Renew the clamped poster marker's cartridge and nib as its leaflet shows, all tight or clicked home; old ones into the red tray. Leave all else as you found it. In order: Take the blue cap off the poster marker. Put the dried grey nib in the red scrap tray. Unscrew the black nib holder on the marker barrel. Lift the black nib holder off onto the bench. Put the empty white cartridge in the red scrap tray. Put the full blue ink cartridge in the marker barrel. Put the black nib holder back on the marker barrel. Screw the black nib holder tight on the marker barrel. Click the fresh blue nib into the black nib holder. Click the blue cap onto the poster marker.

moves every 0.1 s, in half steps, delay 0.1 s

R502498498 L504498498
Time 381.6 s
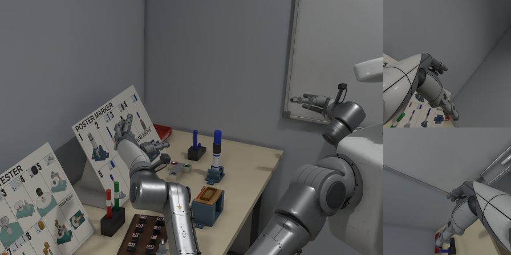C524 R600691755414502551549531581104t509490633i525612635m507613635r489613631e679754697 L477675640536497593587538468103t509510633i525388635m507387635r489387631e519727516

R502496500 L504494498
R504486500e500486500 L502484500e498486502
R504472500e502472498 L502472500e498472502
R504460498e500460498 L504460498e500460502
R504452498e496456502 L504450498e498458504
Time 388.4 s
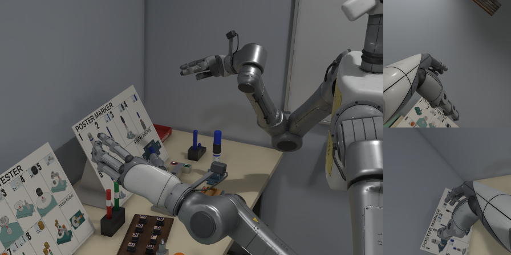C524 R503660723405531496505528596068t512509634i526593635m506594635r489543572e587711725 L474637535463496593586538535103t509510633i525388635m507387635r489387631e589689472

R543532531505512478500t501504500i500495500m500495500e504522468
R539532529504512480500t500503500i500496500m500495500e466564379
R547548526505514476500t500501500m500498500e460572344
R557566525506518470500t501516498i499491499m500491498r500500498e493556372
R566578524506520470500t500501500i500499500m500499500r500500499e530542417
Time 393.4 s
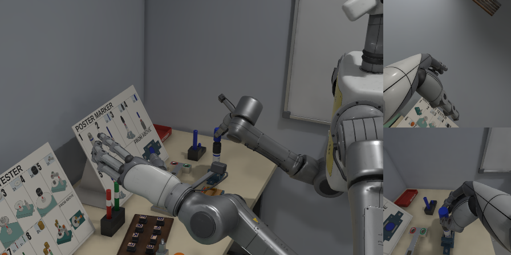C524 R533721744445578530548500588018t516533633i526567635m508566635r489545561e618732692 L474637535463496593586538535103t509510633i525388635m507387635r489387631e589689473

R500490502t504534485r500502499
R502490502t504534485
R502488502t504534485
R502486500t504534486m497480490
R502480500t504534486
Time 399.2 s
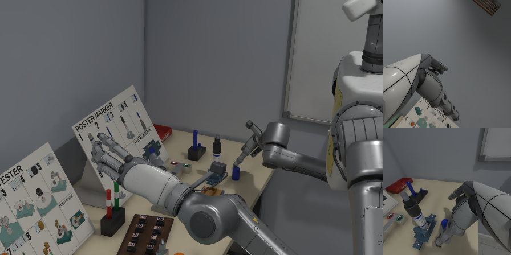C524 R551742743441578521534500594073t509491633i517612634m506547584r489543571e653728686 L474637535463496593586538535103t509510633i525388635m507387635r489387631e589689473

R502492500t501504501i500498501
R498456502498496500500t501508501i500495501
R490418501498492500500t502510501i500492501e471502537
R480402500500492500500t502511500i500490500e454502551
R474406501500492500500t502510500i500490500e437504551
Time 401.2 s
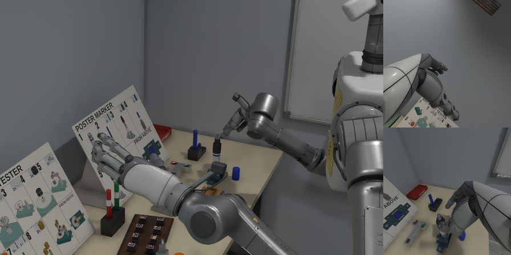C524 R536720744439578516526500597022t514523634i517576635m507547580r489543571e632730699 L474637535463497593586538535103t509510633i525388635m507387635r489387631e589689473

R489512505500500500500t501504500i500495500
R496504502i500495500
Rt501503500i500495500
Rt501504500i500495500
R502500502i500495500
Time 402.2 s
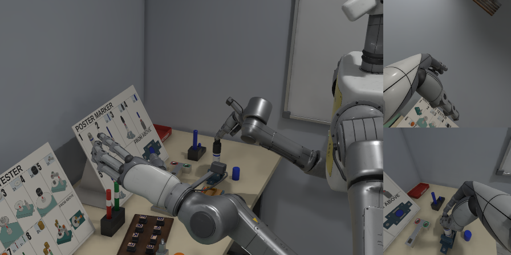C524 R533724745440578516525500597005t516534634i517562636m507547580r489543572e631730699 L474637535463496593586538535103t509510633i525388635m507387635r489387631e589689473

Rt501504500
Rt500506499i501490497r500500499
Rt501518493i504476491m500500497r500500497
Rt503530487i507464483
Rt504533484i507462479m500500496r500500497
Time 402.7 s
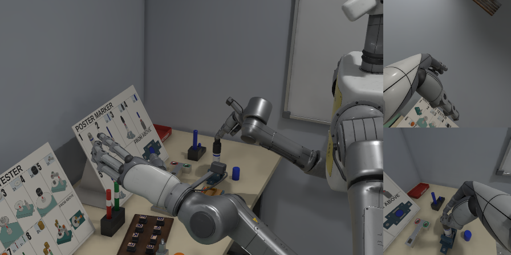C524 R533724745440578516526500597000t516537634i518560636m507547579r489543571e631730699 L474637535463496593586538535103t509510633i525388635m507387635r489387631e589689473

Rt504533484m500500497r500500497
R502496500t503530486i506466482m500500497r500500497
R502494500t504533484i507463479m500500497r500500497
R502490498t504534484m500500497r500500497
R502488498t504534484m500500497r500501497
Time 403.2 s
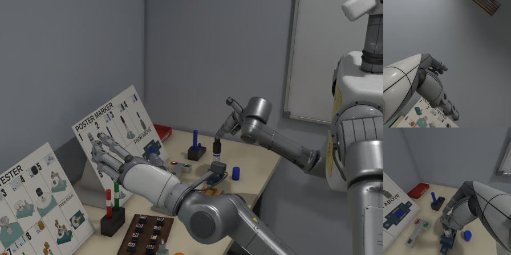C524 R533724745440578516525500597000t516538634i518559636m507547574r489544566e630730699 L474637535463497593586538535103t509510633i525388635m507387635r489387631e589689473

R502490500t504534484m500500497r500501497e497496508
R502492500t504534484m500500497e497496510
R502492500t504534484m500501497r500501498
R502490500t504534484
R502486500t504534484r500501499
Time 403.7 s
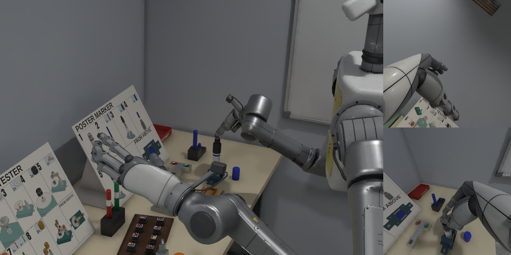C524 R532721745440578516525500597000t516538634i518559636m507548569r489545561e629729700 L474637535463497593586538535103t509510633i525388635m507387635r489387631e589689473

R504484500t504534484m500501499r499501499
R504478500t504534484
R499474506t504534484
R476476529500496500500t504534484
R455482559500492498500t504534484i507464480e455480553
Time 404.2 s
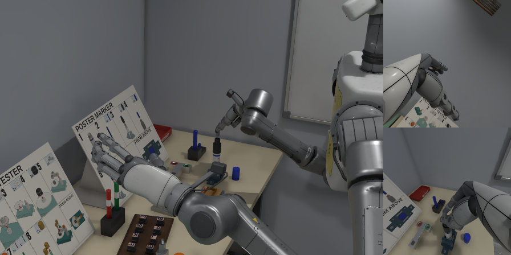C524 R532716745439578516525500597000t516537634i518558636m507549568r488546560e626729702 L474637535463496593586538535103t509510633i525388635m507387635r489387631e589689473

R438494577500490496500t504534484e452474565
R433504587500490496500t504534484e454472561
R431512588500488498500t504534484e455470553
R431516586500488498500t504534484e458468549
R431520586500490498500t504534484e456466547
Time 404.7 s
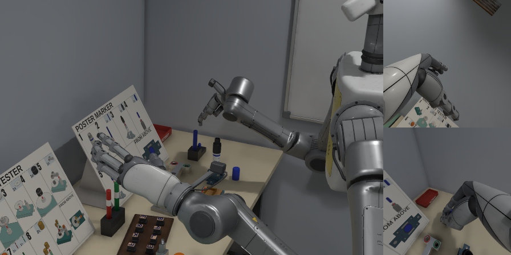C524 R516716764441580510516500599000t516537634i518558636m507549568r488546560e614723716 L474637535463497593586538535103t509510633i525388635m507387635r489387631e589689473

R433526587500490498500t504534484
R433532587500488498500t504534484
R433534585500488496500t504534484
R436538581500490498500t504534484
R436544579502490498500t504534484e442460529
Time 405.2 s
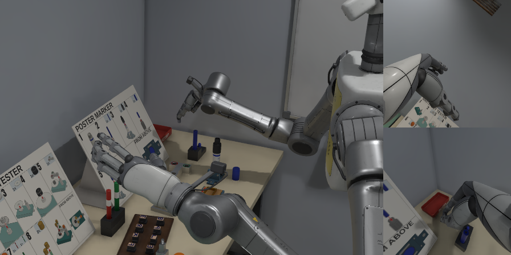C524 R497724787444583503505500600000t516537634i518558636m507549568r488546560e601713728 L474637535463497593586538535103t509510633i525388635m507387635r489387631e589689473

R439552575502490498500t504534484e439456525
R443560574502490498500t504534484
R448572566500490498500t504534484
R457578555500490498500t504534484
R473574537502492498500t504534484
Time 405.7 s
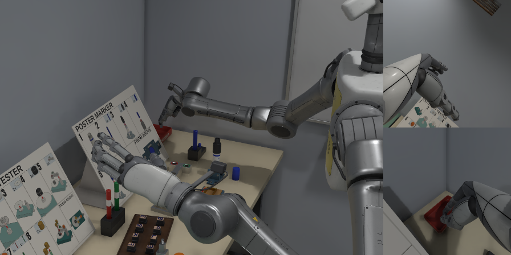C524 R480740807446584496495501600000t516537634i518558636m507549568r488546560e583701734 L474637535463497593585538535103t509510633i525388635m507387635r489387631e589689473

R487566521502494498500t504534484
R499546508t504534484
R504528500t504534484
R504518498502500500500t504534484
R502510498t504534484
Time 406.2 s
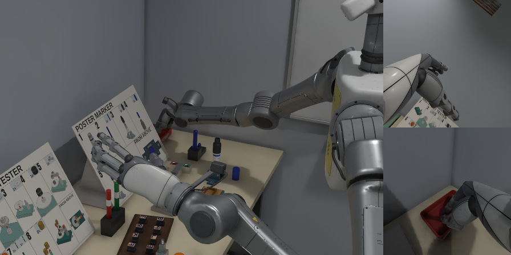C524 R476755812447585494490501599000t516537634i518558636m507549568r488546560e569694731 L474637535463497593586538535103t509510633i525388635m507387635r489387631e589689472

Rt504534484
Rt504534484
R504498498t504534484
Rt504534484
Rt503526489i505472486
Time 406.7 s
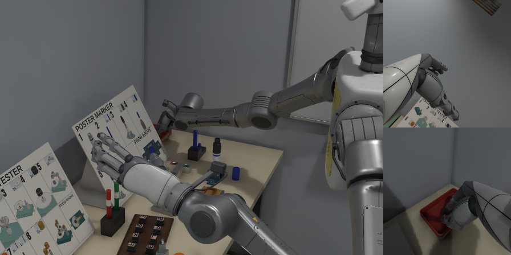C524 R476756812447585494490500599000t516538634i518558636m507549568r488546560e568693731 L474637535463497593586538535103t509510633i525388635m507387635r489387631e589689472

Rt501509497i502490496
Rt500499500i500501500
hold
Ri499500500
R502496500t500500499i500500499
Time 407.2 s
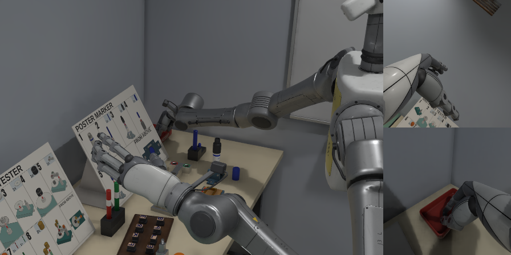C524 R476756812447585494490500599003t516535634i518561636m507549568r488546560e568693731 L474637535463497593586538535103t509510633i525388635m507387635r489387631e589689472

R502490500t500498499i500502499
R502476498t499494500i499508499m500499503r500499503
R504460497500500498500t498490500i498514499m500499504r500499506
R509440491501498494500t498490501i498513500m500498508r500499507
R516424482503494490500t498491500i499511500m500499504r501499506
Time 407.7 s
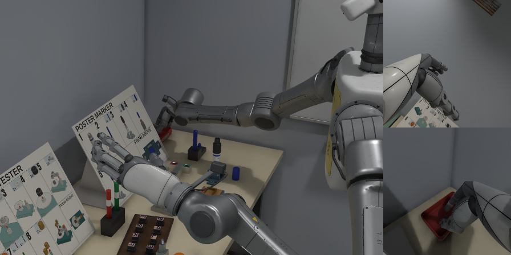C524 R476750812449586495490500599016t515527634i516571635m507548571r488545564e571695732 L474637536463497593586538535103t509510633i525388635m507387635r489387631e589689472

R531418463504492486500m500498505r501499505e561514528
R543420447502490484500m500499504e567516526
R554430434502490482500t500500501r500499502e568518518
R559442427502490482500e563518514
R564454421502490482500t500502500m500501502
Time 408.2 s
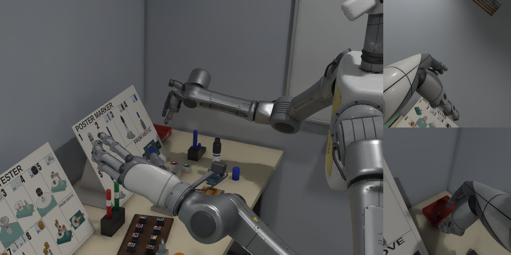C524 R487731799461592495483498599026t514521634i516579635m507546578r489544571e589700738 L474637535463496593586538535103t509510633i525388635m507387635r489387631e589689472

R566462417502490480500
R566470417502490480500
R566476417502490482500
R569482416500490482500e546508502
R569486416500490480500
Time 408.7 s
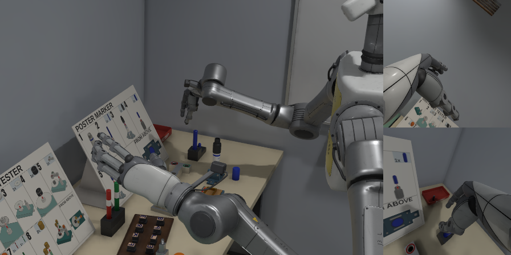C524 R505722777475597497475497597024t514523634i516580635m507547580r489543571e604705738 L474637535463496593586538535103t509510633i525388635m507387635r489387631e589689472

R571490416502490480500
R571494414502490480500
R569500414502490480500
R567506415502492480500e527510491
R559516431500492482500
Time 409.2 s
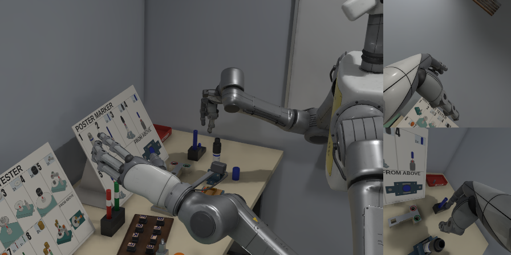C524 R524721754492600500466498594024t514523634i516580635m507547580r489543571e616708736 L474637535463496593586538535103t509510633i525388635m507387635r489387631e589689472

R545522447500494486500
R526516471
R507506491498498496500
R502502498
hold
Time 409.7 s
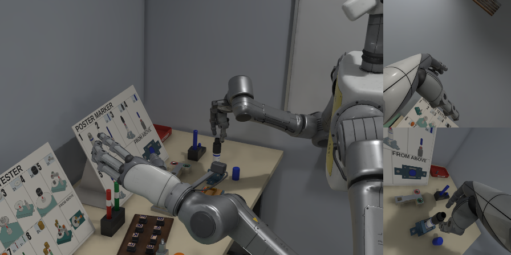C524 R532724745500600500463500593024t514523634i516580635m507547580r489543571e621710734 L474637535463497593586538535103t509510633i525388635m507387635r489387631e589689473

Re499494508
Re506466537
Re512432568
Re511412578
Re505402575
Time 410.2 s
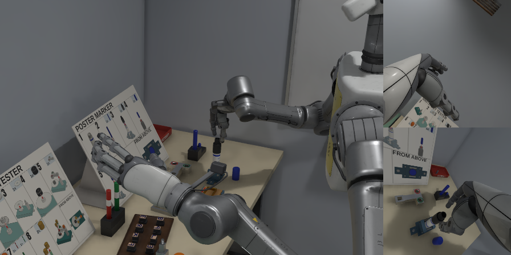C524 R532724745500600500463500593024t514523634i516580635m507547580r489543571e622703742 L474637535463496593586538535103t509510633i525388635m507387635r489387631e589689473

R500498500e500396570
Re493394562
Re487390555
Re484392546
Re480400536
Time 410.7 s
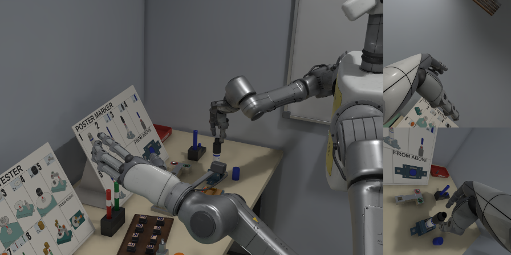C524 R531724745500600501463499593024t514523634i516580635m507547580r489543571e622676759 L474637535463497593585538535103t509510633i525388635m507387635r489387631e589689473

Re475406527
Re471410521
Re474418515
R504498500e474422511
Re475430507
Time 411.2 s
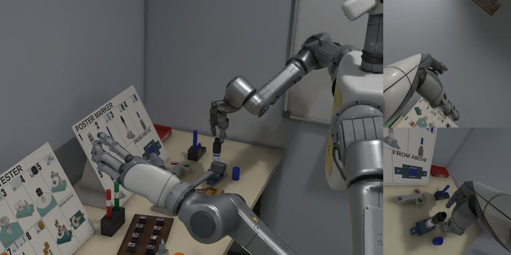C524 R531724745500600500463500593024t514523634i516580635m507547580r489543571e615652766 L474637535463497593585538535103t509510633i525388635m507387635r489387631e589689473

Re475440503
Re472446501
Re472448499 Le498498500
R502498500e472450497
Re472454495
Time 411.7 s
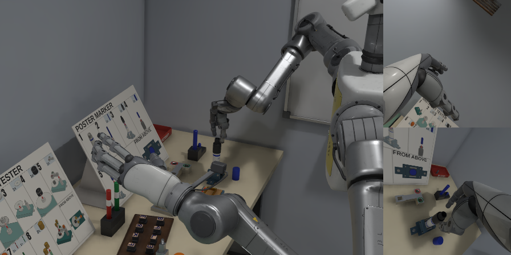C524 R532724745500600500463500593024t514523634i516580635m507547580r489543571e608636767 L474637535463497593585538535103t509510633i525388635m507387635r489387631e589689473

Re474460495
Re471458492
Re473462493
R502498500
hold
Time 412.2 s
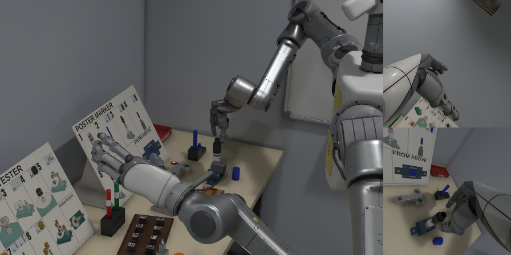C524 R532724745500600500463500593024t514523634i516580635m507547580r489543571e601625765 L474637535463497593586538535103t509510633i525388635m507387635r489387631e589689473

hold
R502498500500516500500e478498495
R502502498500534500500t500504500i500496500
R500518498500540500500
R500534498500540500500i500496500
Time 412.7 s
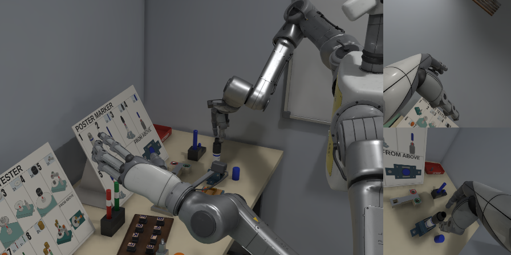C524 R532725745500600500478500598022t514524634i516578635m507547580r489543571e598624764 L474637535463497593585538535103t509510633i525388635m507387635r489387631e589689472

R500534500500540498500t500503500i500496500
R502524500500536498500t500503500i500496500
R504512500502522500500t500503500i500496500
Rt500504500i500496500
Ri500496500
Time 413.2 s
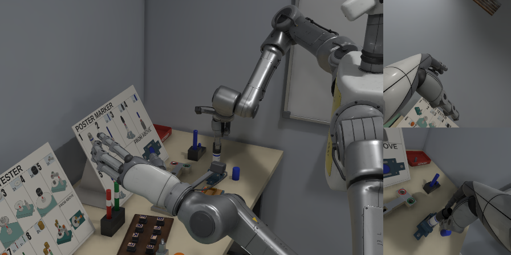C524 R532732745500600500506500600015t515529634i516572635m507547580r489543571e588630762 L474637535463497593586538535103t509510633i525388635m507387635r489387631e589689472

R500498500500498500500t500499500i500495500
R500500500500496500500t501507498i501493498
Rt502525492i504476491m500500497r500501498
R502498500500496500500t505540482i507463481r500500497
R502498500500496500500t506544478i509459477m500500496r500500497
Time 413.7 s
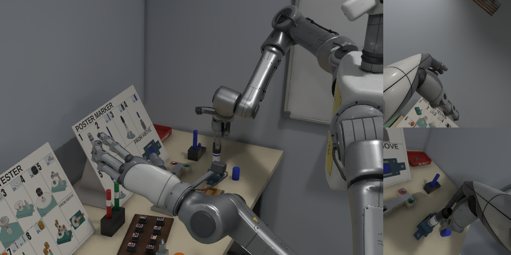C524 R532732745500600500504500600010t515531634i516569635m507547578r489544570e588630762 L474637536463497593586538535103t509510633i525388635m507387635r489387631e589689472

R502498500500492500500t506544478m500500497r500500497
R502498500500488500500t505543479i508459478m500500497r500500497
R502498500500482500500t505543479i509458477m500500497r500500497
R502498502500478502500t505542479m500500497r500501497e514492504
R502498502500472502500t505542479m500500497r500501497
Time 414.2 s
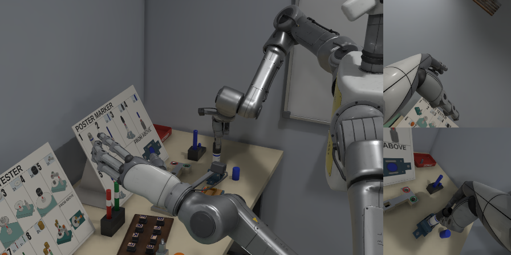C524 R532732745500600500493500600009t516533633i516569635m507547573r489544565e590630763 L474637535463496593586538535103t509510633i525388635m507387635r489387631e589689472

R502498500500464500500t505542479m500500497r500501497
R502498500500450500500t505542479m500500497
R502498502498432500500t505542479m500501497r500501498
R502498502498412502500t505542479e573476511
R500498500498396502500t505542479m500501499r500502499
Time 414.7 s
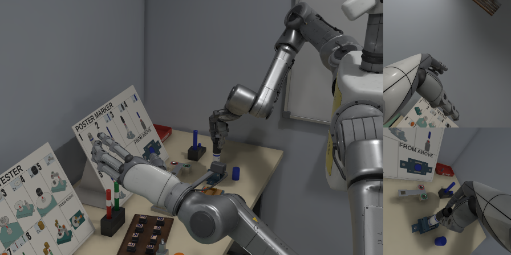C524 R532732745501600500450500586010t516533633i516569635m507548568r489545561e599628765 L474637535463497593586538535103t509510633i525388635m507387635r489387631e589689472

R500496500500386502500t505542479
R500496500500384502500t505542479
R500496498498386502500t505542479
R500496498498386502500t505543479
R502498498498386500500t505543479
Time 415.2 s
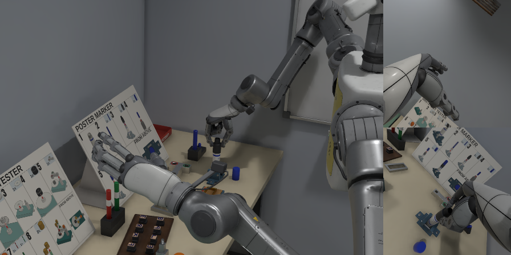C524 R531732745500600501400500501010t516532633i516569635m507548568r489547560e616622766 L474637536463497593586538535103t509510633i525388635m507387635r489387631e589689472

R502498498498386498500t505543479
R502498498498388498500t505542479
R502498498498388500500t505542479
R502498498498388500500t505542479
R502498498498386498500t505542479
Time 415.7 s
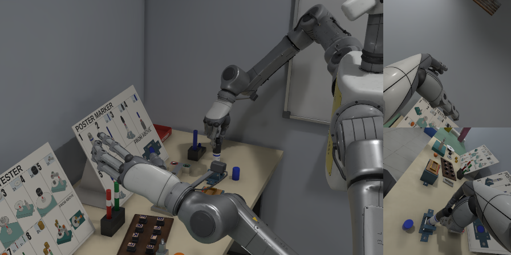C524 R531731745499600501440500420010t516533633i516569635m507548568r489547560e612629767 L474637536463497593586538535103t509510633i525388635m507387635r489387631e589689472

R502498498500386498500t505542479
R504498498500388496500t505542479
R504498498500388496500t504541479
R504498498502386496500t504542479
R504498498502386498500t504542479
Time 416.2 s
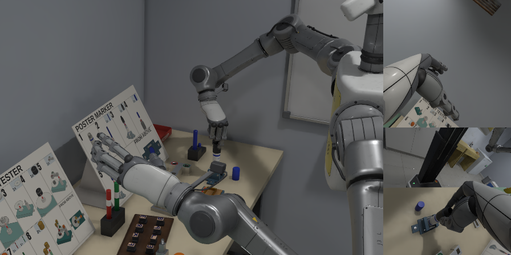C524 R531731745499600499549500413010t516533633i516570635m507548568r489547560e590638763 L474637535463497593586538535103t509510633i525388635m507387635r489387631e589689472

R504498498502386498500t504542479
R504498500502388498500t504542479
R504498500502388498500t504542479e448476478
R504498500502388498500t504542479
R504498500502388498500t504542479
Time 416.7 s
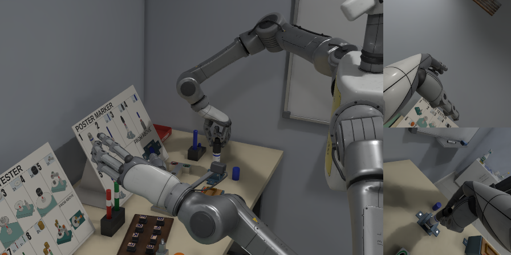C524 R531731745499600499599501489010t516533633i516569635m507548568r489547560e574635757 L474637535463496593586538535103t509510633i525388635m507387635r489387631e589689472

R504498502502388498500t504542479
R504498502502390500500t504542479
R504498502502390500500t504542479
R504498502502390500500t504542479e519464506
R504498502500390500500t504542479
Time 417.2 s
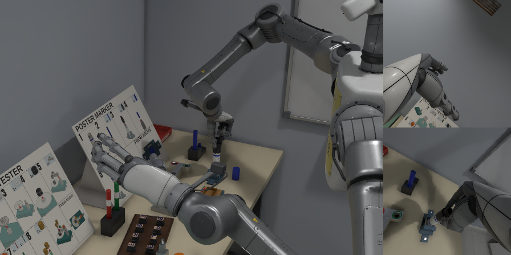C524 R531731745500600500550500586010t516533633i516569635m507548568r489547560e573627756 L474637535463496593586538535103t509510633i525388635m507387635r489387631e589689472

R502498502500388500500t504542479
R502498502500388502500t504542479e558466519
R502498502500396502500t504542479
R502498502500436502500t504542479
R502496502498478502500t504542479
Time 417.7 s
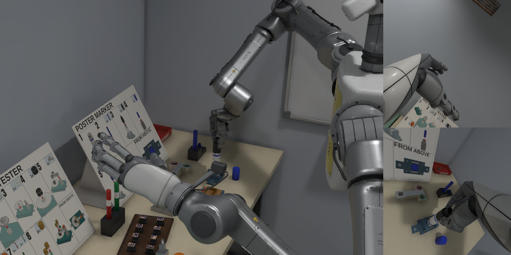C524 R532731745501600501456500590010t516533633i516569635m507548568r489547560e586618760 L474637535463496593585538535103t509510633i525388635m507387635r489387631e589689472

Rt504542479
R502498500t504542479
R502498500500500500500t504542479
Rt504542479
Rt504542479
